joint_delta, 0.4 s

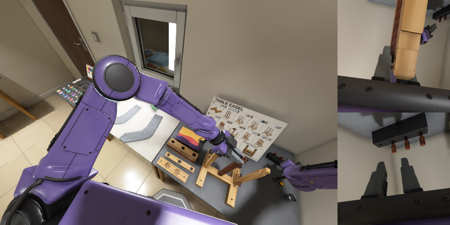R joints 122 40 -19 105 -7 47 -18, 453 -598 124, 54 -54 -65, 70 71 -1, 28. L joints 124 -7 48 99 65 -31 -120, 343 -228 313, -25 -82 -51, 96 -30 1, 15. Torso joints 815. Base. Camera 125 18 787, 63 15 -77, 23 -97 0

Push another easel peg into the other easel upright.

R457510531443535484508500 L498500500499500501497485 B500500500
